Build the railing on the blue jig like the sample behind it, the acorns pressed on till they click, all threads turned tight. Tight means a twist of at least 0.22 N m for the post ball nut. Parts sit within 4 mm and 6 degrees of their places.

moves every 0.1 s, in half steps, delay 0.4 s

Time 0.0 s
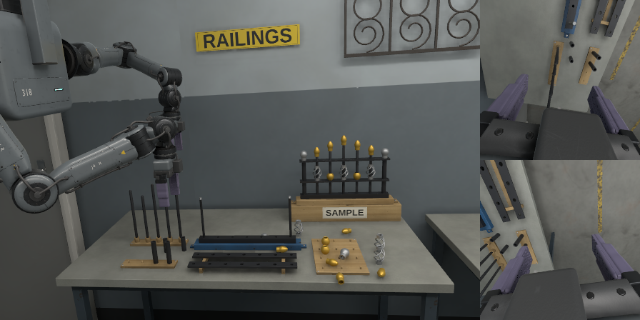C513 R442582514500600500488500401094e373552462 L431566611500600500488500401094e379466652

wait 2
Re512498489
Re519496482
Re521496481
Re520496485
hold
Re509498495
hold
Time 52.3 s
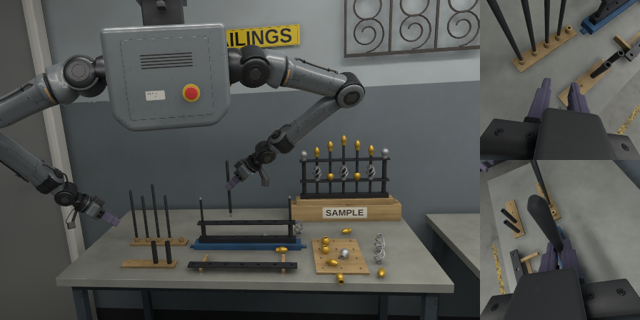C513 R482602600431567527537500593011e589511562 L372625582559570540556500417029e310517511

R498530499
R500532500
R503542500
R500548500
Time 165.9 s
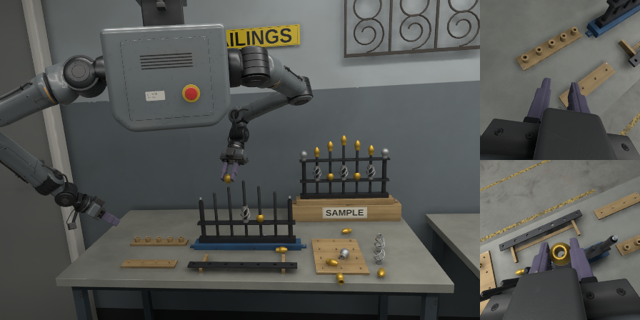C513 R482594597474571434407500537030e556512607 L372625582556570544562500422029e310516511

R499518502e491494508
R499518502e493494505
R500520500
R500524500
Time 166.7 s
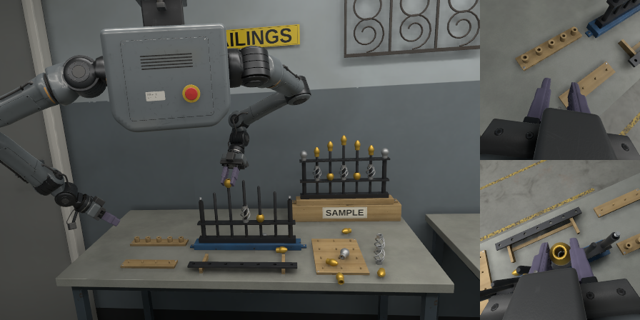C513 R481599598474571434407500537030e553512609 L372625582556570544562500422029e309516511

R501594498
R500588500501500498500
R502570501
R500550503
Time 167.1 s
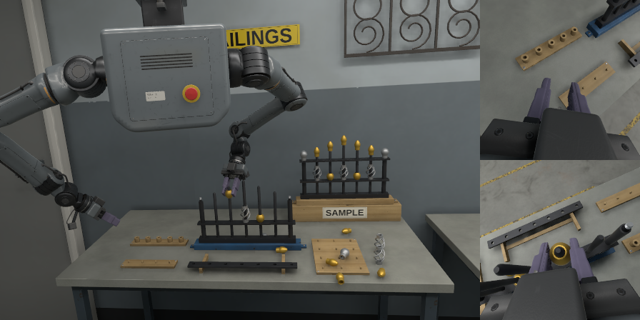C513 R482612598473570434407499537030e549518609 L372625582556570544562500422029e309516511

R500532503
R500520500
hold
hold
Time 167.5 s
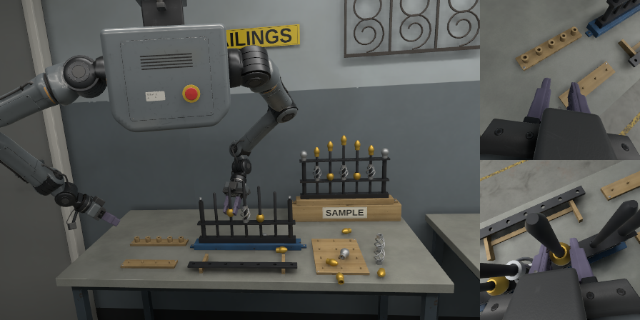C513 R482631597474570434407500537030e539528609 L372625582556570544562500422029e309516511

hold
hold
hold
hold
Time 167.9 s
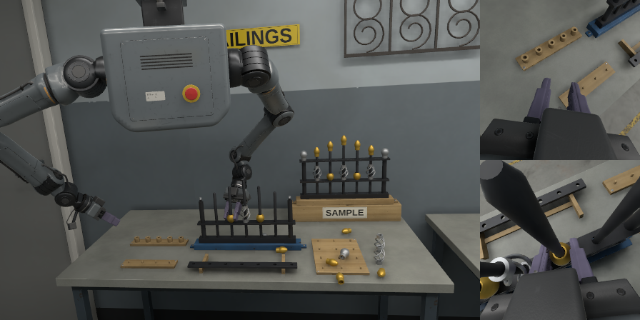C513 R482636597473570434407499537030e536530608 L372625582556570544562500422029e309516511

R500502500500500500513
hold
hold
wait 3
R502490504
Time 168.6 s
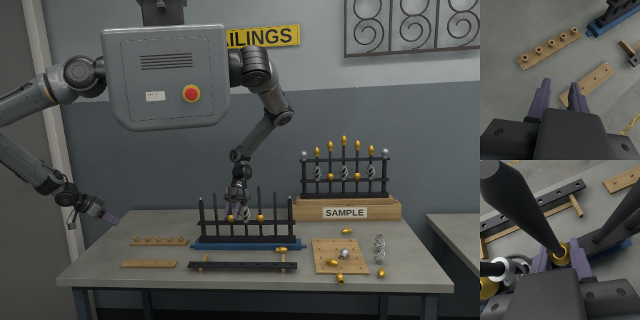C513 R482636597473570434407499537030e536530608 L372625582556570544562500422029e309516511

R506476515
R513458541
R517442572
R518438596
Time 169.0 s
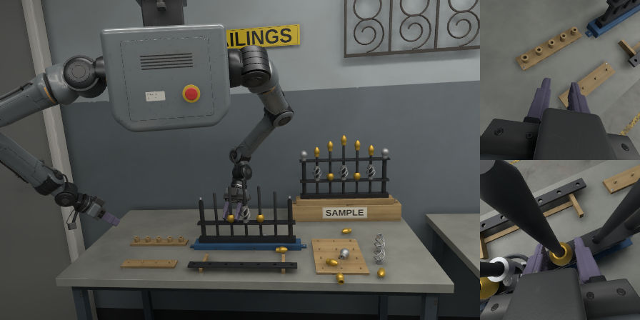C513 R482636597474570434407500537043e536531608 L372625582556570544562500422029e309516511

R518444609500498500500e434452545
R530454600500492500500e414454541
R549460580500486500500e421458532
R578470544500478500500e454466520
